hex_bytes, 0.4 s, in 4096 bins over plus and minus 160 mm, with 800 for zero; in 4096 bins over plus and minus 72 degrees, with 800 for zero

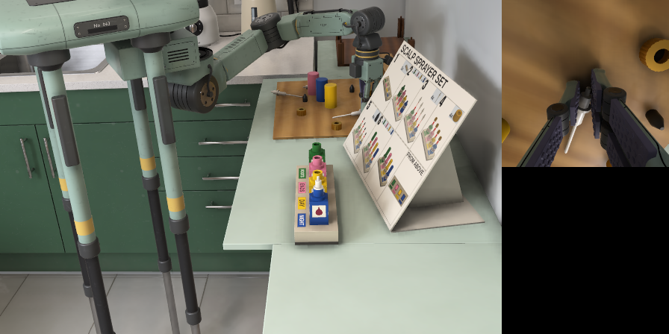R 282 657 1665, 0 100 0, 37 0 -93, 12. Base. Camera 1585, -3 44 90, 100 7 0

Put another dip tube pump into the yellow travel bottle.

79684E63B7E2816814FFF800800800
